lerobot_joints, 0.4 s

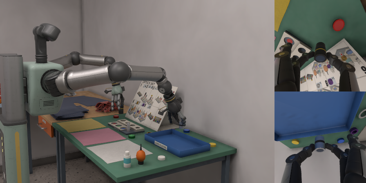R joints 114 56 -120 82 -57 0 32, 698 -445 105, 47 -4 -88, 9 100 0, 24, tips 0 -23 144, 23 80 145, 0 19 146, -23 80 145. L joints 106 29 -103 92 -72 11 12, 603 101 103, 14 -17 -98, 79 61 1, 28, tips 0 24 145, 23 -82 144, 0 -21 146, -23 -78 145. Torso joints 623. Base. Camera -375 -1784 566, 50 85 -17, 86 -51 0
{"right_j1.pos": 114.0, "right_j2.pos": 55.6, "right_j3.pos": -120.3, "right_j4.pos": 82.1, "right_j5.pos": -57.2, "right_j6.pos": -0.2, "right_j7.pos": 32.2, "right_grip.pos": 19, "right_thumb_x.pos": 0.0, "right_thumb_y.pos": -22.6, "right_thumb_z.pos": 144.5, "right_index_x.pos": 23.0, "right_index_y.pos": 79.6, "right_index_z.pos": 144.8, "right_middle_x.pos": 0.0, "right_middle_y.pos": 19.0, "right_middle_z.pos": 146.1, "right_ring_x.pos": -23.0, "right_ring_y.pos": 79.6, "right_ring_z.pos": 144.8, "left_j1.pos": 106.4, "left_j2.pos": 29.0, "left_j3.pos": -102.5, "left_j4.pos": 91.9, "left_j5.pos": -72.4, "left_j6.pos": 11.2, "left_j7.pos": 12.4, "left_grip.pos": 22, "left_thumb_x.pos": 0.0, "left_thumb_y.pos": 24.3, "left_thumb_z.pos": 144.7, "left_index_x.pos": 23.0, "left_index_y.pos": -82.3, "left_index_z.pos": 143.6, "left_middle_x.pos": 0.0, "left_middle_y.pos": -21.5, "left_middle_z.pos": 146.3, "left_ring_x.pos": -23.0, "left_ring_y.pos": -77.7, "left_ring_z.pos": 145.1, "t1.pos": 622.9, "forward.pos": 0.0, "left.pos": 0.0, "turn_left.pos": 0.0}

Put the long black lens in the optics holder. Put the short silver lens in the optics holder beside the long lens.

{"right_j1.pos": 116.8, "right_j2.pos": 60.5, "right_j3.pos": -119.4, "right_j4.pos": 95.0, "right_j5.pos": -60.2, "right_j6.pos": -4.1, "right_j7.pos": 36.3, "right_grip.pos": 7, "right_thumb_x.pos": 0.0, "right_thumb_y.pos": -11.3, "right_thumb_z.pos": 140.7, "right_index_x.pos": 23.0, "right_index_y.pos": 79.2, "right_index_z.pos": 145.0, "right_middle_x.pos": 0.0, "right_middle_y.pos": 1.1, "right_middle_z.pos": 139.0, "right_ring_x.pos": -23.0, "right_ring_y.pos": 79.2, "right_ring_z.pos": 144.9, "left_j1.pos": 108.4, "left_j2.pos": 22.5, "left_j3.pos": -104.4, "left_j4.pos": 94.9, "left_j5.pos": -69.0, "left_j6.pos": 10.9, "left_j7.pos": 23.6, "left_grip.pos": 11, "left_thumb_x.pos": 0.0, "left_thumb_y.pos": 11.6, "left_thumb_z.pos": 140.9, "left_index_x.pos": 23.0, "left_index_y.pos": -82.0, "left_index_z.pos": 143.8, "left_middle_x.pos": 0.0, "left_middle_y.pos": -2.3, "left_middle_z.pos": 139.8, "left_ring_x.pos": -23.0, "left_ring_y.pos": -77.8, "left_ring_z.pos": 145.0, "t1.pos": 622.2, "forward.pos": 0.1, "left.pos": 0.0, "turn_left.pos": 0.0}
